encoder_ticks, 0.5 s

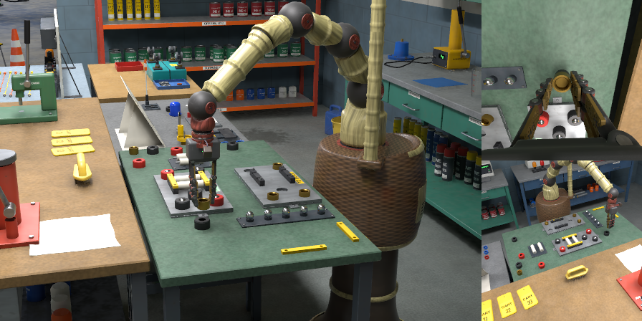R joints -59 35 23 68 0 53 115, 391 609 97, 1 0 -100, 82 57 0, 36. Torso joints 248. Base. Camera -363 2380 832, 32 -90 -31, -94 -34 0
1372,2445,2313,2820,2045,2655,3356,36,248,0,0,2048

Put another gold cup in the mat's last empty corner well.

1446,2290,2387,3000,2042,2563,3284,28,248,0,0,2048
